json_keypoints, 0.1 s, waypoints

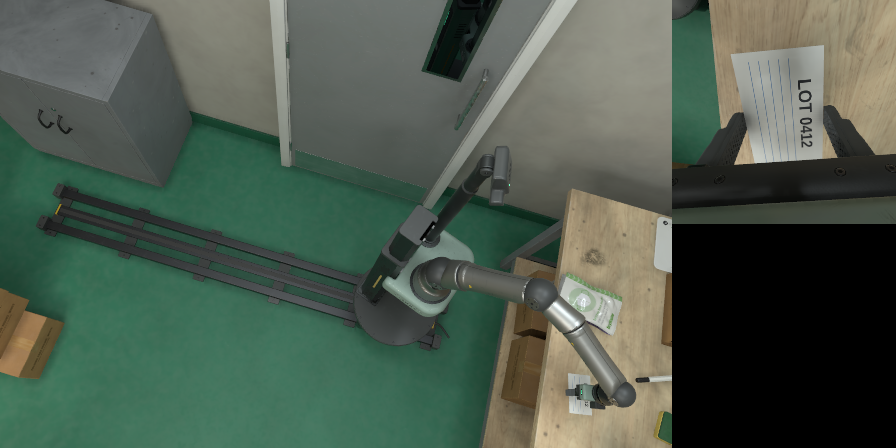R 636 -69 83, 0 0 -100, 86 50 0, 76. Base. Camera -108 -639 1828, -14 30 -94, 80 59 7
{"arm": {"points": [636.1, -68.9, 203.2, 594.7, -93.0, 83.2, 677.5, -44.7, 83.2]}, "base": [0.0, 0.0, 0.000]}

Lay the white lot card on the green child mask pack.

{"arm": {"points": [612.2, 7.7, 207.2, 580.3, -27.2, 87.1, 644.7, 42.6, 87.3]}, "base": [-0.1, 0.2, 0.000]}
